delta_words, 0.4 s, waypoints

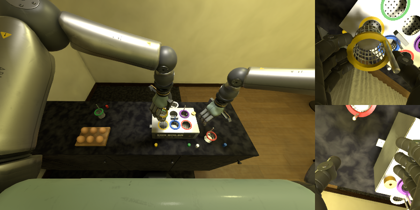R 327 565 340, 2 100 0, -93 2 -37, 78, tips 0 -49 145, 23 47 147, 0 47 147, -23 47 147. L 28 470 322, 1 100 -1, 79 0 62, 60, tips 0 42 145, 23 -29 146, 0 -36 146, -23 -27 147. Base. Head 0 52. Camera 1612, 1 79 62, 100 -1 0

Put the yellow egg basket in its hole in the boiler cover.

R right 8 down 2 near 2 tipleft 1 open 1t500500500i500500500m500500500r500500500 L right 9 up 1 near 2 tipleft 1 close 15t500491499i500505499m500505499r500505499 B499496499 E499500
